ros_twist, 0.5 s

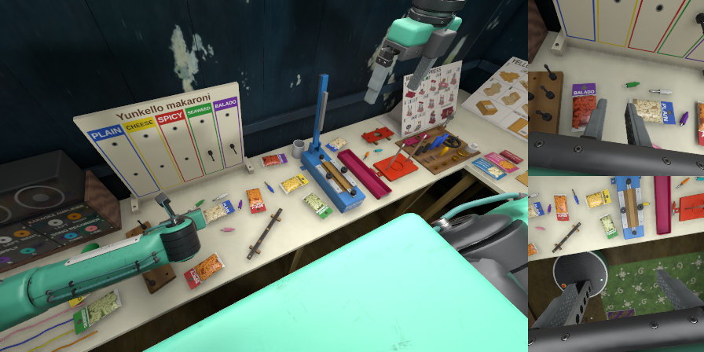R 394 -442 520, 0 0 -100, 1 -100 0, 110. L 534 54 147, 73 0 -69, -1 -100 0, 26. Base. Camera 135 -23 747, 57 -28 -78, -43 -90 1

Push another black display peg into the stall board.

right_twist: {linear: {x: 0.000, y: 0.001, z: 0.000}, angular: {x: 0.00, y: 0.00, z: 0.00}}
right_gripper: {position: 0.110}
left_twist: {linear: {x: -0.095, y: 0.138, z: -0.025}, angular: {x: -0.01, y: 0.71, z: -0.01}}
left_gripper: {position: 0.026}
cmd_vel: {linear: {x: 0.000, y: 0.000}, angular: {z: 0.000}}
